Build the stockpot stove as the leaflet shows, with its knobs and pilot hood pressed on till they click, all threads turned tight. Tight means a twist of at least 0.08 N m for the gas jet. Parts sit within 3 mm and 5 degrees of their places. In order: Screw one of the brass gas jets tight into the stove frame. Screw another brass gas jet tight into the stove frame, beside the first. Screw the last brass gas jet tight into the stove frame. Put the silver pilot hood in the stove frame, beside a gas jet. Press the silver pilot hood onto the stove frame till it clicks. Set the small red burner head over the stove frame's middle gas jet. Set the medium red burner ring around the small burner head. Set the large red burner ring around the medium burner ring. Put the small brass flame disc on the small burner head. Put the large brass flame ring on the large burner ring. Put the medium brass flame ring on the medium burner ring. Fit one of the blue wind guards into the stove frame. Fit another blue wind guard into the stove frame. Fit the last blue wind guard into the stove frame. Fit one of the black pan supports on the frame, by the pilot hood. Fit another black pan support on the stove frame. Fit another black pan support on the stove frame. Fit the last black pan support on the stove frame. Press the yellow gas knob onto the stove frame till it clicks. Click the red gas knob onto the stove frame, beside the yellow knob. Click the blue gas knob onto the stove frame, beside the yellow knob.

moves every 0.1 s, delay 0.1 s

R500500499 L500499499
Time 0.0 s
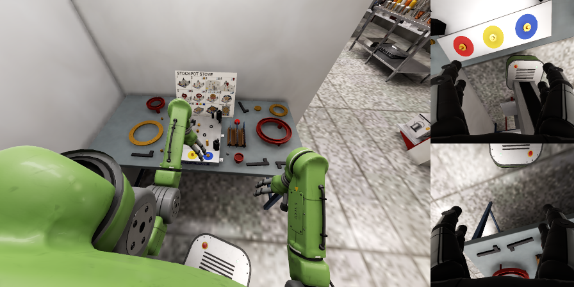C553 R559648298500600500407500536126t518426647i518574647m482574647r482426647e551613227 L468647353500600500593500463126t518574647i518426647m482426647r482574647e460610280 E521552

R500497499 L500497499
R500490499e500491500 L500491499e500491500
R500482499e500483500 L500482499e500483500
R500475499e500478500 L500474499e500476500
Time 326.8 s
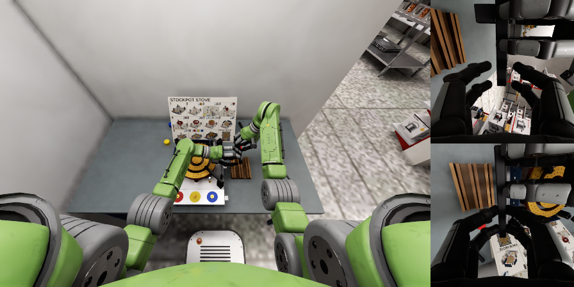C556 R531661358466594498406466501005t518489646i518510646m482510646r482489646e550619283 L525660340594535500535406500034t518525647i518475647m482475646r482525647e455613269 E500555

R497498501499501499500 L460483503523508509500e491496492
R488498509497508495500 L460483504532513514500
R476498519495517491500 L462483505538517517500
R463498531494527487500 L464483506539521518500
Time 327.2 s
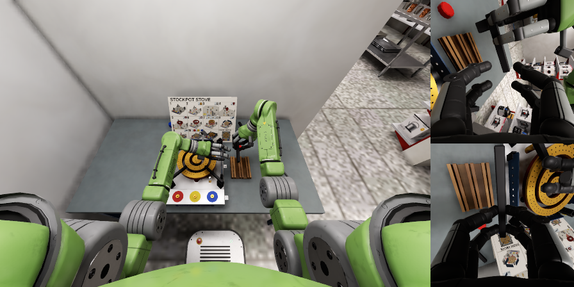C555 R528661361470595498405470509005t518489646i518510646m482510646r482489646e549618286 L509654342588548503545419463034t518525647i518475647m482475646r482525647e451612265 E500555

R454501539494534485500 L464484506538523519500
R450508542496537484500 L464484506537525520500
R454515538497535485500 L463484506536526520500
R465518528499527488500 L464484505534528521500
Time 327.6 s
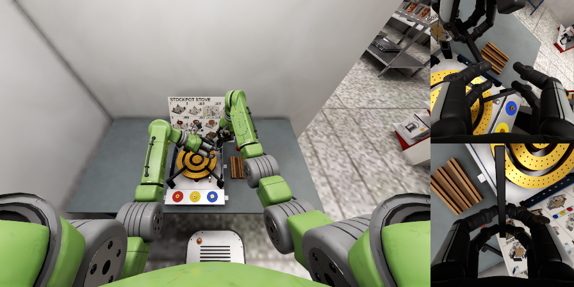C556 R511664376490600499416493553005t518489646i518510646m482510646r482489646e537612300 L495648345574567507541464416034t518525647i518475647m482475646r482525647e450610263 E500555

R477516517501518493500 L465484504532530522500
R490510506502509497500 L466484504529532523500
L467484504527533523500
L467484505525534523500
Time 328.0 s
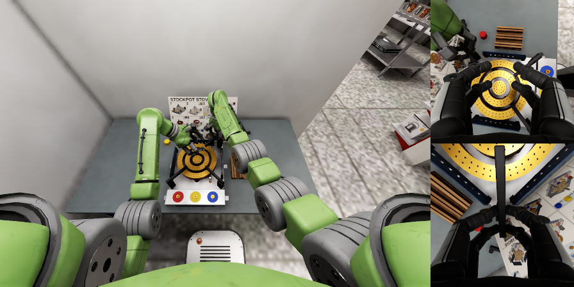C556 R503670383500600499429501571005t518489646i518510646m482510646r482489646e528605309 L479642347555582513503513401034t518525647i518475647m482475646r482525647e450609263 E500555

R502498499 L467484506523535524500
L466485506521536525500
L465485506518537525500
L465485506515538526500
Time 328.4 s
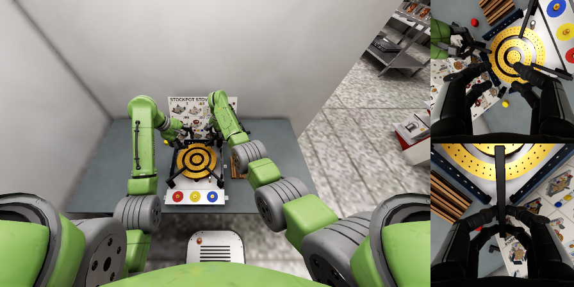C556 R503670383500600500429500571005t518489646i518510646m482510646r482489646e527605309 L464636351533592519448535422034t518525647i518475647m482475646r482525647e449609267 E500555

L466484505513538527500
L467485504511538527500
L469486504509536525500
L475489504506529521500e500501507
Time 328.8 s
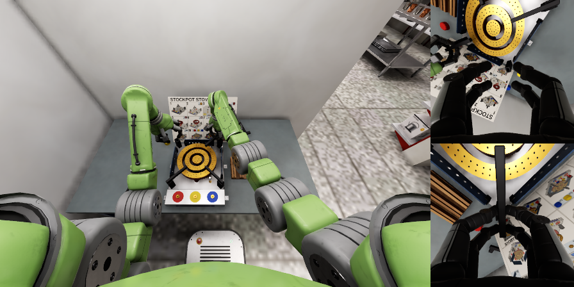C556 R503670383500600500429500571005t518489646i518510646m482510646r482489646e527605309 L449630353509596525407517468034t518525647i518475647m482475646r482525647e448609271 E500555

L483492502503520516500
L491495500501511509500
hold
hold
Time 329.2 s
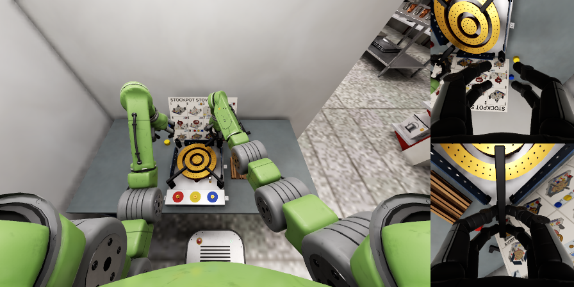C556 R503671383500600500429500571005t518489646i518510646m482510646r482489646e527605309 L442628355498596527400500493034t518525647i518475647m482475646r482525647e448610273 E500555

hold
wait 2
R502497498
hold
hold
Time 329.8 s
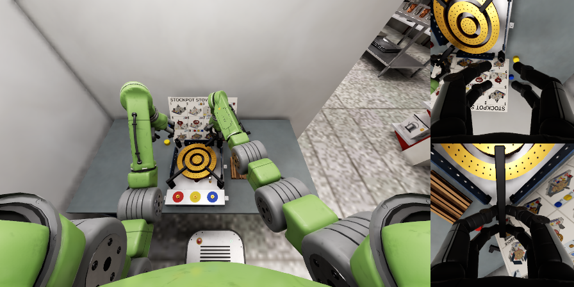C556 R503670383500600500429500571005t518489646i518510646m482510646r482489646e528605309 L442628355498596527400500493034t518525647i518475647m482475646r482525647e448610273 E500555

hold
R502506497501501499500
R502513496502501499500
R502515495i500456466m500460471r500542470
R501510498
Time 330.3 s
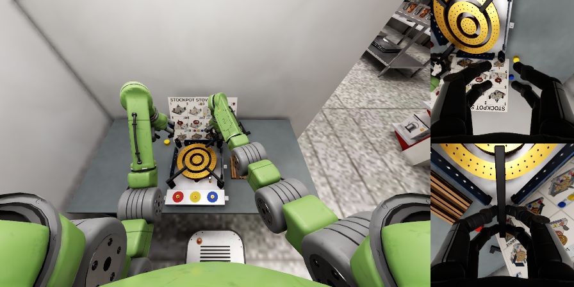C556 R504674382501600501430500571005t518489646i518510646m482510646r482489646e528607308 L442628355498596527400500493034t518525647i518475647m482475646r482525647e448610273 E500555

hold
R501501499
hold
hold
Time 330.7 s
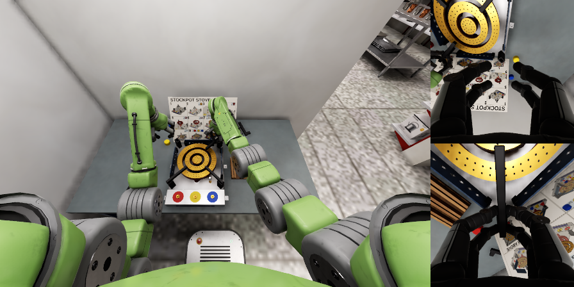C556 R504677382501600502430499571005t518489646i518510646m482511646r482489646e528608308 L442628355498596527400500493034t518525647i518475647m482475646r482525647e448610273 E500555

R501503499
R501508499
R501510499
R501508499
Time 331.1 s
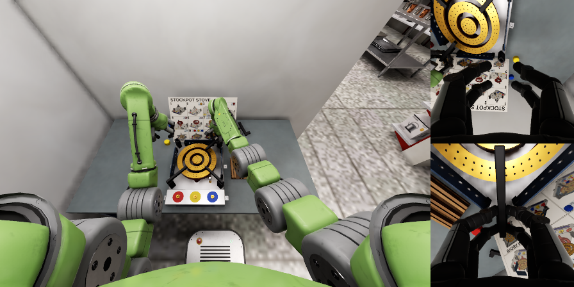C555 R504679383501600502430499571005t518489646i518510646m482511646r482489646e528608308 L442628355498596527400500493034t518525647i518475647m482475646r482525647e448610273 E500555

hold
R501500499
hold
hold
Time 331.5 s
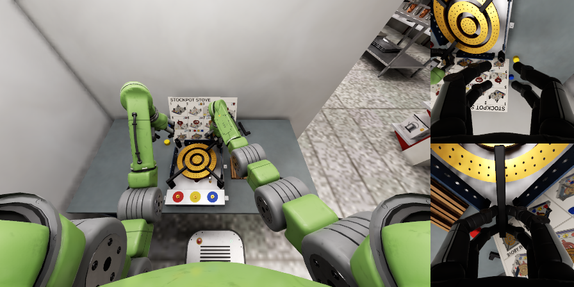C556 R504681382501600502430499571005t518489646i518510646m482511646r482489646e528609308 L442628355498596527400500493034t518525647i518475647m482475646r482525647e448610273 E500555

Rt500516492i500474486m500477488r500524488
Rt500499500i500499500m500499500r500501500
Ri500501500m500501500r500499500
Rt500499500i500501500m500501500r500499500
Rt500499499i500501499m500501499r500499499
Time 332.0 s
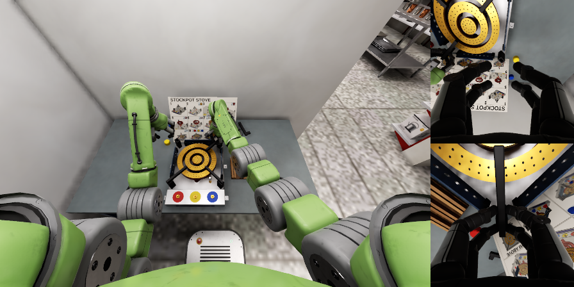C556 R504681383501600502430499571009t518487646i518512647m482512646r482487647e528609308 L442628355498596527400500493034t518525647i518475647m482475646r482525647e448610273 E500555

Rt500498499i500502499m500502499r500499499
Rt500495500i500507500m500506500r500495500
Rr500495500
hold
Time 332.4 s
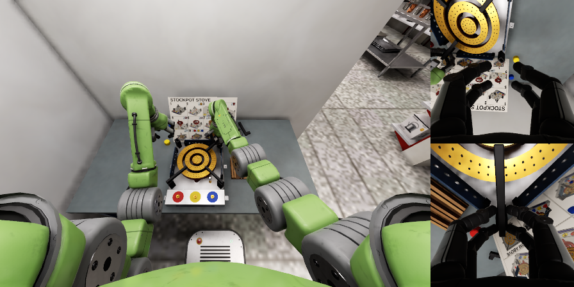C556 R504681383501600502430499571015t518484646i518515646m482515646r482485646e528609308 L442628355498596527400500493034t518525647i518475647m482475646r482525647e448610273 E500555

Ri500501500
R501493498
R502482498
R510470497500502500500
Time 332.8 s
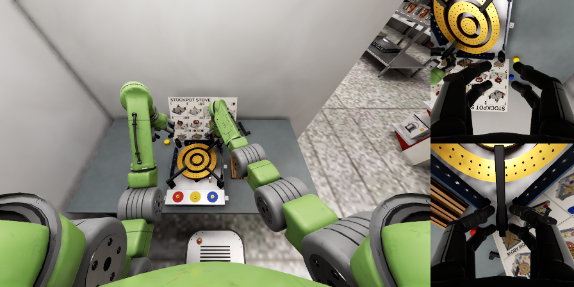C556 R504680382501600502430499571022t518481646i518519647m482519646r482481646e528609308 L442628355498596527400500493034t518525647i518475647m482475646r482525647e448610273 E500555

R524462495500505500500
R538458493500508500500
R549460492499510500500
R557469491499512500500
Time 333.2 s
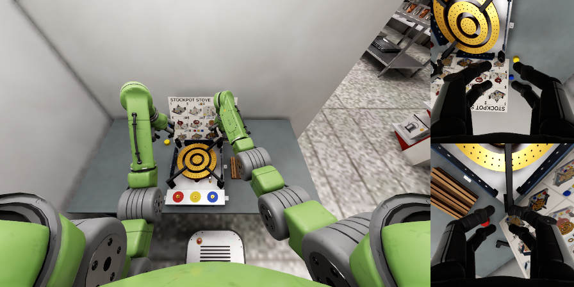C556 R512666381501600502434499575022t518481646i518519647m482519646r482481646e533610305 L442628355498596527400500493034t518525647i518475647m482475646r482525647e449610273 E500555

R563481491498513500500
R565496491498513500500e529500493 Le500501502
R564511491499513500500
R558527491499512500500
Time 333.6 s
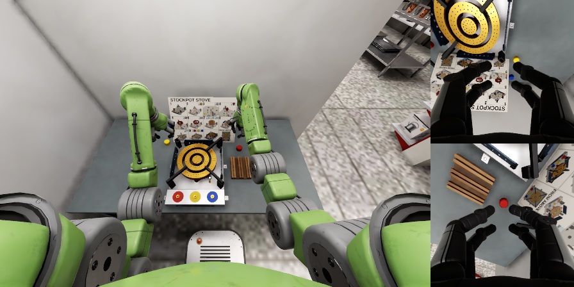C556 R536658378500600501448499586022t518481646i518519647m482519646r482481646e543611302 L442629355498596527400500493034t518525647i518475647m482475646r482525647e448611273 E500555

R548542492499510500500
R538551493499508500500
R531556494500507499500
R524551496501505499500
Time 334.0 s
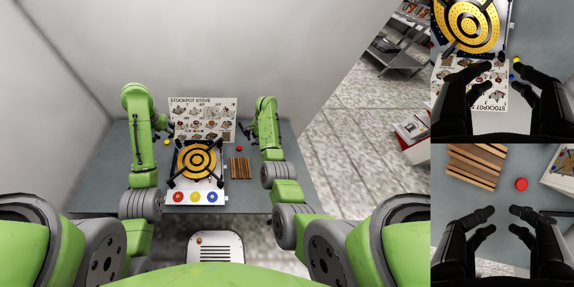C555 R556674375499600499462500592022t518481646i518519647m482519646r482481646e552618299 L442629355498596527400500493034t518525647i518475647m482475646r482525647e448612273 E500555

R517540497501504500500
R511524498
R505511498
hold
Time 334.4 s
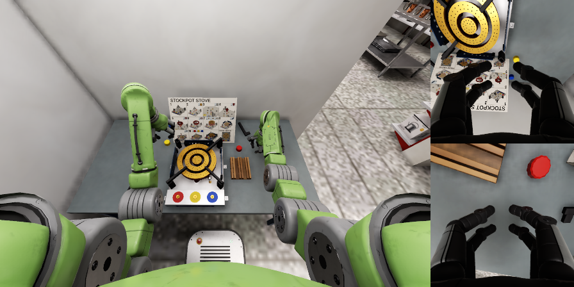C556 R565691374499600499467500595022t518481646i518519647m482519646r482481646e556622298 L442629355498596527400500493034t518525647i518475647m482475646r482525647e448612273 E500555

hold
hold
hold
hold
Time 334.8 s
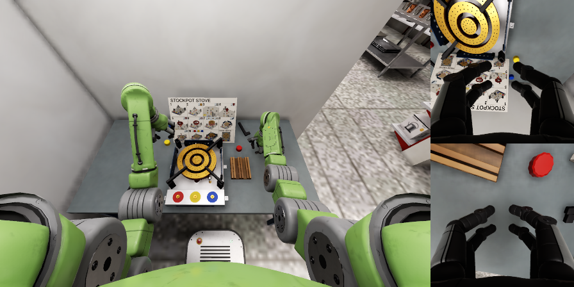C556 R565692374500600500467500595022t518481646i518519647m482519646r482481646e556623298 L442629355498596527400500493034t518525647i518475647m482475646r482525647e448612273 E500555

R499499499
hold
R499499499
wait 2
B503500500
B510500500
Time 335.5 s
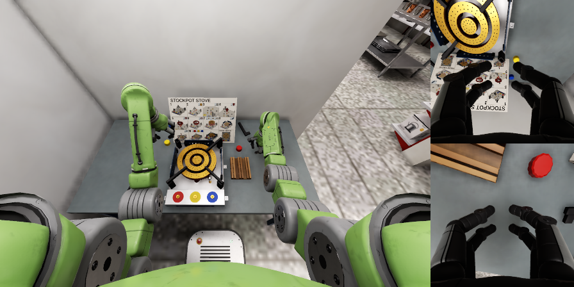C556 R565692374500600500467500594022t518481646i518519647m482519646r482481646e556623298 L442629355498596527400500493034t518525647i518475647m482475646r482525647e448612273 E500555

B520500500
B530500499
B539500499
B545500499
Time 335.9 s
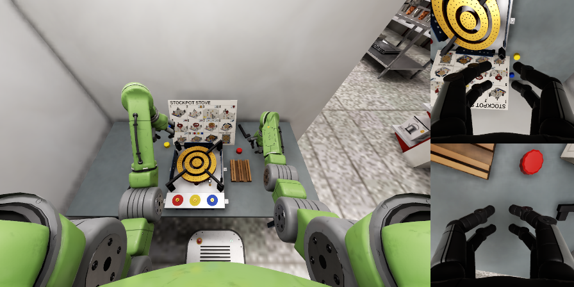C555 R565691376500600501467499594022t518481646i518519647m482519646r482481646e556622302 L442629356498596528400500493034t518525647i518475647m482475646r482525647e448612278 E500555

B549501499
B551501498
B550500498
B546500499
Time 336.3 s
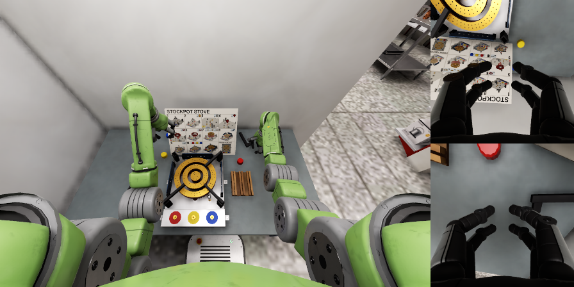C556 R564692374500600500467500594022t518481646i518519647m482519646r482481646e556622297 L442630355498596527400500493034t518525647i518475647m482475646r482525647e448612273 E500555

B540500500
B532500499
B523500499
B513500500
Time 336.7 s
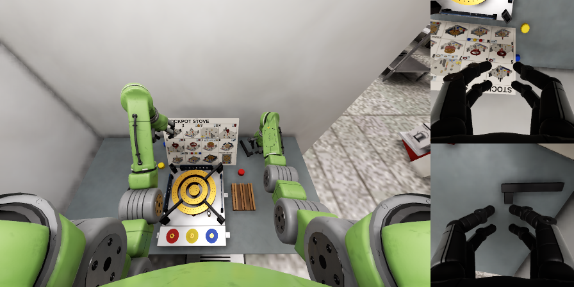C556 R565692373500600500467500594022t518481646i518519647m482519646r482481646e556623296 L442630354498596527400500493034t518525647i518475647m482475646r482525647e448611271 E500555

hold
hold
hold
hold
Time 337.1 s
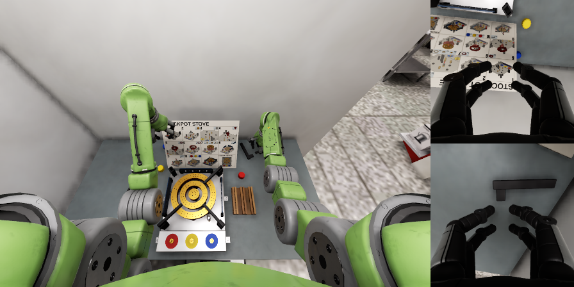C556 R565692374500600500467500594022t518481646i518519647m482519646r482481646e556623296 L442629354498596527400500493034t518525647i518475647m482475646r482525647e448611272 E500555

hold
hold
hold
hold
